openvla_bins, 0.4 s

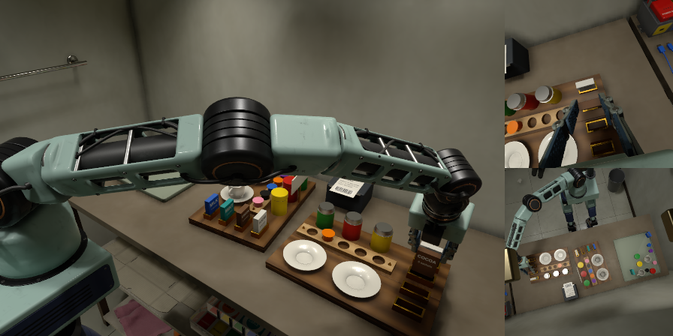R 394 180 747, 28 60 75, 80 28 -53, 47. Base. Camera 1424, -1 -87 -49

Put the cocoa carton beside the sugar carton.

128 140 135 128 128 128 83 128 128 128
